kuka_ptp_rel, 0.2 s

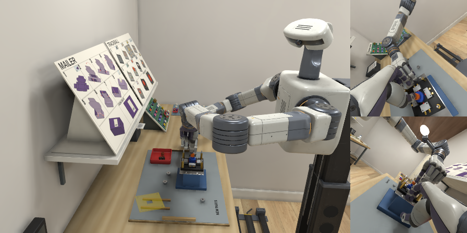R joints 43 48 -63 96 133 -48 -84, 469 -67 932, 0 59 -81, -1 81 59, 37, tips 15 21 125, 23 72 125, 6 73 125, -10 40 66, -21 39 60. L joints 93 30 -100 103 102 -51 -22, 472 -3 1004, 0 8 -100, -1 100 8, 11, tips 15 -29 125, 15 -66 125, 6 -43 74, -10 -40 66, -22 -39 59. Torso joints 741. Base. Camera 471 1118 1579, 6 -93 -36, -100 -8 2

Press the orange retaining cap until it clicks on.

R: PTP_REL {A1 0.73, A2 0.28, A3 -1.21, A4 0.04, A5 0.93, A6 0.52, A7 -0.68}
R: GRIP(21.8)
L: PTP_REL {A1 1.69, A2 0.11, A3 -0.12, A4 0.29, A5 1.49, A6 -0.41, A7 0.06}
L: GRIP(10.1)
L: SET_thumb({thumb_x 0.0, thumb_y -1.2, thumb_z -0.2})
SET_torso({t1 0.8})
